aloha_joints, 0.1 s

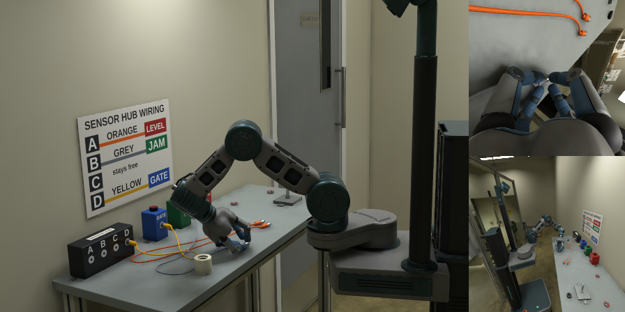R joints -46 35 46 99 65 57 132, 448 -30 26, -45 -58 -68, -85 5 52, 18, tips 0 -21 157, 18 0 158, 0 16 158, -21 0 157. Torso joints 570. Base. Camera 35 1632 683, 24 -94 -22, -97 -24 -4
[-0.799, 0.618, 0.796, 1.720, 1.135, 0.998, 2.312, 0.11, 0.000, -0.021, 0.157, 0.018, 0.000, 0.158, 0.000, 0.016, 0.158, -0.021, 0.000, 0.157, 0.570, 0.000, 0.000, 0.000]

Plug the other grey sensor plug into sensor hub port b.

[-0.798, 0.616, 0.800, 1.718, 1.134, 1.000, 2.312, 0.09, 0.000, -0.022, 0.157, 0.012, 0.000, 0.158, 0.000, 0.010, 0.158, -0.022, 0.000, 0.157, 0.570, 0.000, 0.000, 0.000]
